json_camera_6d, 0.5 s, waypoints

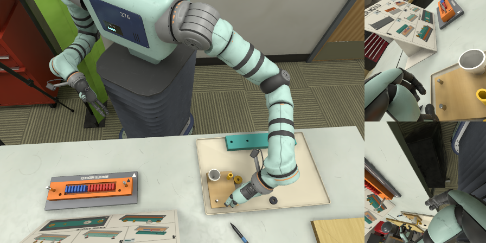R -309 -51 778, 57 57 -59, 39 45 81, 81, tips 13 -10 103, 18 89 104, 3 90 105. L 170 248 707, -4 50 87, 82 -49 31, 11, tips 14 -22 90, 14 -57 91, 5 -36 62. Base. Camera 792, 3 -50 -87
{"right": {"position": [-0.309, -0.051, 0.778], "rotation": [-0.728, 0.685, -0.031, 0.388, 0.448, 0.806], "gripper": 0.081, "thumb": [0.013, -0.010, 0.103], "index": [0.018, 0.089, 0.104], "middle": [0.003, 0.090, 0.105]}, "left": {"position": [0.170, 0.248, 0.707], "rotation": [-0.577, -0.718, 0.389, 0.816, -0.486, 0.313], "gripper": 0.011, "thumb": [0.014, -0.022, 0.090], "index": [0.014, -0.057, 0.091], "middle": [0.005, -0.036, 0.062]}, "base": [0.000, 0.000, 0.000]}

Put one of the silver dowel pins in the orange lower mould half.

{"right": {"position": [-0.309, -0.051, 0.778], "rotation": [-0.728, 0.685, -0.032, 0.387, 0.449, 0.805], "gripper": 0.081, "thumb": [0.013, -0.010, 0.103], "index": [0.018, 0.089, 0.104], "middle": [0.003, 0.090, 0.105]}, "left": {"position": [0.168, 0.271, 0.747], "rotation": [-0.577, -0.718, 0.389, 0.816, -0.486, 0.313], "gripper": 0.012, "thumb": [0.014, -0.022, 0.090], "index": [0.014, -0.056, 0.091], "middle": [0.005, -0.036, 0.063]}, "base": [0.000, 0.000, 0.000]}
